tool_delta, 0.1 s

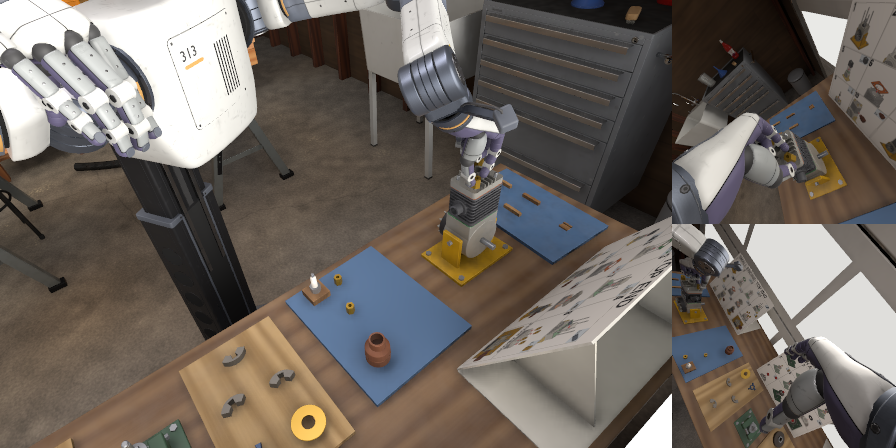R -240 174 361, 0 100 0, 91 0 -41, 96, tips 15 -12 123, 21 106 124, 4 106 125, -13 107 122, -28 104 102. L 190 444 591, 0 100 -1, -78 0 -63, 9, tips 15 -30 124, 16 -64 125, 6 -44 72, -10 -40 65, -22 -39 59. Base. Camera 668, -7 67 74, 99 10 0

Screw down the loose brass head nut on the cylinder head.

R501500500 L499500500500500499501t500500500i500500500m500500502r500500500l501500501 B500500500
